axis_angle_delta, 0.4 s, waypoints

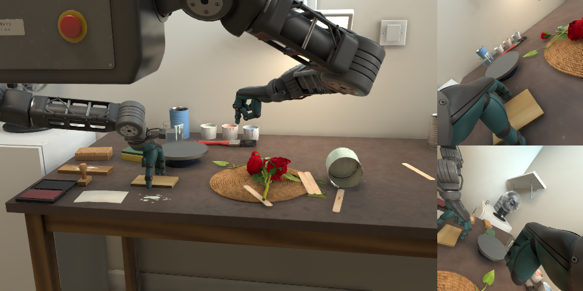R 568 -227 159, 20 40 -89, 39 80 45, 0, tips 21 44 80, 18 47 124, 6 43 75, -10 40 66. L 443 0 20, 1 0 -100, -100 2 -1, 87, tips 15 4 125, 24 -97 125, 7 -98 125, -10 -40 66. Base. Camera -791 -404 502, 94 17 -29, 17 -99 -2

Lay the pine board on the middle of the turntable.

right position: 0.1 0.0 -0.1; thumb: 0.0 0.0 0.0; index: -0.1 0.1 0.0; middle: 0.0 0.0 0.0; ring: 0.0 0.0 0.0
left position: 0.0 0.0 -0.2; rotation: -0.80 -0.58 -0.14 0.1; gripper: 8.7; thumb: 0.0 0.0 0.0; index: 0.0 0.0 0.0; middle: 0.0 0.0 0.0; ring: 0.0 0.0 -0.1
base: 0.0 0.0 0.0
